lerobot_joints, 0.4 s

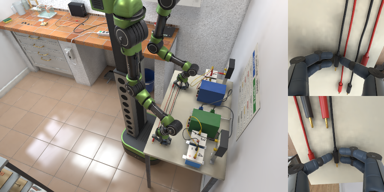R joints 16 -8 85 -17 -113 -26, 306 -318 0, 0 -1 -100, 99 15 0, 15, tips 0 -16 129, 12 15 131, -12 16 130. L joints 1 -20 95 5 -114 8, 235 214 1, 0 0 -100, -99 -15 0, 15, tips 0 17 129, 12 -15 130, -12 -16 131. Torso joints 836. Base. Camera 531 -876 1180, -34 56 -76, 87 48 -4
{"right_j1.pos": 16.0, "right_j2.pos": -8.2, "right_j3.pos": 84.5, "right_j4.pos": -17.3, "right_j5.pos": -112.8, "right_j6.pos": -26.1, "right_grip.pos": 12, "right_thumb_x.pos": 0.0, "right_thumb_y.pos": -16.5, "right_thumb_z.pos": 129.2, "right_index_x.pos": 11.5, "right_index_y.pos": 15.4, "right_index_z.pos": 130.6, "right_middle_x.pos": -11.5, "right_middle_y.pos": 16.0, "right_middle_z.pos": 130.3, "left_j1.pos": 1.0, "left_j2.pos": -20.2, "left_j3.pos": 94.6, "left_j4.pos": 5.2, "left_j5.pos": -114.3, "left_j6.pos": 7.8, "left_grip.pos": 12, "left_thumb_x.pos": 0.0, "left_thumb_y.pos": 16.7, "left_thumb_z.pos": 129.3, "left_index_x.pos": 11.5, "left_index_y.pos": -15.4, "left_index_z.pos": 130.3, "left_middle_x.pos": -11.5, "left_middle_y.pos": -16.1, "left_middle_z.pos": 130.6, "t1.pos": 836.0, "forward.pos": 0.0, "left.pos": 0.0, "turn_left.pos": 0.0}

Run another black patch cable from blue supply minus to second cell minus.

{"right_j1.pos": 16.0, "right_j2.pos": -7.8, "right_j3.pos": 83.2, "right_j4.pos": -17.2, "right_j5.pos": -112.0, "right_j6.pos": -25.8, "right_grip.pos": 12, "right_thumb_x.pos": 0.0, "right_thumb_y.pos": -16.5, "right_thumb_z.pos": 129.3, "right_index_x.pos": 11.5, "right_index_y.pos": 15.9, "right_index_z.pos": 130.4, "right_middle_x.pos": -11.5, "right_middle_y.pos": 16.1, "right_middle_z.pos": 130.3, "left_j1.pos": 1.2, "left_j2.pos": -19.2, "left_j3.pos": 92.8, "left_j4.pos": 4.9, "left_j5.pos": -113.4, "left_j6.pos": 7.5, "left_grip.pos": 12, "left_thumb_x.pos": 0.0, "left_thumb_y.pos": 16.4, "left_thumb_z.pos": 129.6, "left_index_x.pos": 11.5, "left_index_y.pos": -16.1, "left_index_z.pos": 131.2, "left_middle_x.pos": -11.5, "left_middle_y.pos": -15.5, "left_middle_z.pos": 130.4, "t1.pos": 835.6, "forward.pos": -0.2, "left.pos": 0.0, "turn_left.pos": 0.0}
